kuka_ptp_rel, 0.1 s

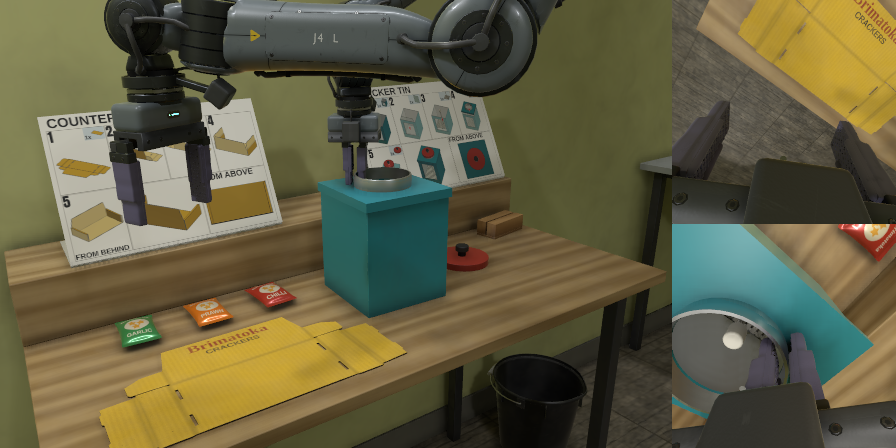R joints 69 1 -111 44 -61 0 25, 546 -68 1057, 0 0 -100, 93 36 0, 14. L joints 20 7 15 79 7 -100 -24, 527 409 1134, 0 0 -100, 0 -100 0, 94. Torso joints 771. Base. Camera -4 863 1320, 51 -80 -31, -85 -53 -3

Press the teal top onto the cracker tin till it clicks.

R: GRIP(23.6)
